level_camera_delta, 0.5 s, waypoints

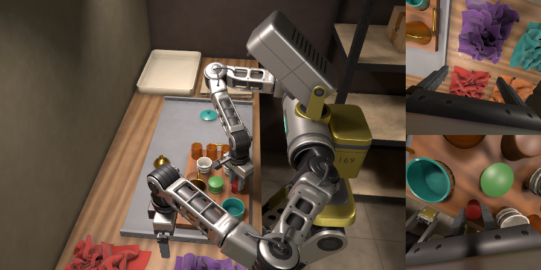R 120 983 885, 0 100 0, -63 0 78, 34. L -89 811 553, 0 100 0, -10 0 -99, 110. Base. Camera 1063, 0 65 76, 100 0 0

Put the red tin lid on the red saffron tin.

R500509500500500500491 L500500500 B500500500
